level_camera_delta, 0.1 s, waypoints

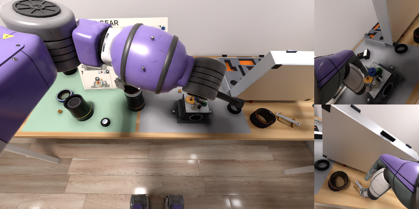R 501 347 206, 0 100 0, 28 0 96, 14, tips 15 26 124, 15 66 126, 6 44 74, -10 40 66. L 146 385 271, 0 100 -1, -40 0 -92, 11, tips 15 -28 124, 15 -65 126, 6 -44 73, -10 -40 66. Base. Head 0 57. Camera 523, 0 84 54, 100 0 0

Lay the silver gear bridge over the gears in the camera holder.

R517556518501518499499t500501500i499500499m500500500r500500500 L500499500501500500501t500501500i500500500m500500500r500500500 B500500500 E504498
